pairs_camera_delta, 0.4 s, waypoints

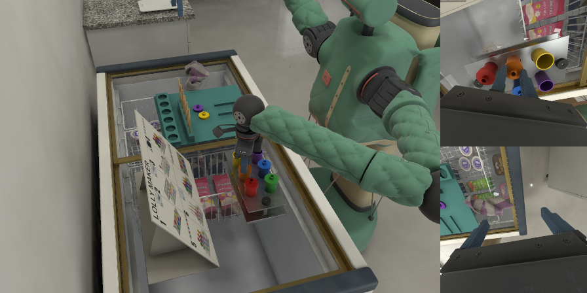R -189 -607 1615, 0 74 67, -32 -63 70, 110. L 77 57 1132, 0 74 67, 24 -65 72, 28. Base. Camera 906, 0 -74 -67

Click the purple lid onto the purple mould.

R: position x=+1 y=+0 z=-1 rotation rx=+0.1 ry=+0.0 rz=+0.0 | L: position x=-12 y=-50 z=-4 rotation rx=+0.1 ry=+1.4 rz=+1.2 | base forward=+0 left=+0 turn_left=+0.0
